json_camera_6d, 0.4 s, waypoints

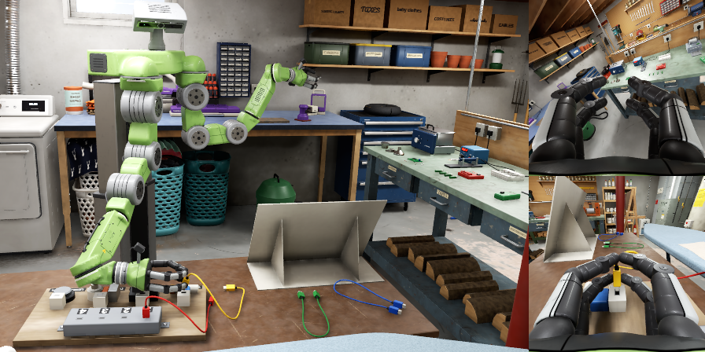R -223 277 1325, 99 9 13, 10 26 -96, 0, tips 18 -3 143, 18 11 144, -18 11 147, -18 -12 146. L 232 -456 2251, 75 -4 66, 52 66 -54, 29, tips 18 23 147, 18 -23 146, -18 -23 146, -18 23 146. Base. Camera 726, 4 -96 -26
{"right": {"position": [-0.223, 0.277, 1.325], "rotation": [0.119, -0.962, -0.248, 0.103, 0.260, -0.960], "gripper": 0.000, "thumb": [0.018, -0.003, 0.143], "index": [0.018, 0.011, 0.144], "middle": [-0.018, 0.011, 0.147], "ring": [-0.018, -0.012, 0.146]}, "left": {"position": [0.232, -0.456, 2.251], "rotation": [0.412, -0.749, -0.519, 0.517, 0.661, -0.544], "gripper": 0.029, "thumb": [0.018, 0.023, 0.147], "index": [0.018, -0.023, 0.146], "middle": [-0.018, -0.023, 0.146], "ring": [-0.018, 0.023, 0.146]}, "base": [0.000, 0.000, 0.000]}

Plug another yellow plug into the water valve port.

{"right": {"position": [-0.221, 0.281, 1.326], "rotation": [0.108, -0.964, -0.244, 0.103, 0.255, -0.961], "gripper": 0.000, "thumb": [0.018, 0.015, 0.133], "index": [0.018, -0.015, 0.129], "middle": [-0.018, -0.021, 0.127], "ring": [-0.018, 0.021, 0.127]}, "left": {"position": [0.232, -0.456, 2.251], "rotation": [0.412, -0.749, -0.519, 0.517, 0.661, -0.544], "gripper": 0.029, "thumb": [0.018, 0.023, 0.147], "index": [0.018, -0.023, 0.146], "middle": [-0.018, -0.023, 0.146], "ring": [-0.018, 0.023, 0.146]}, "base": [0.000, 0.000, 0.000]}
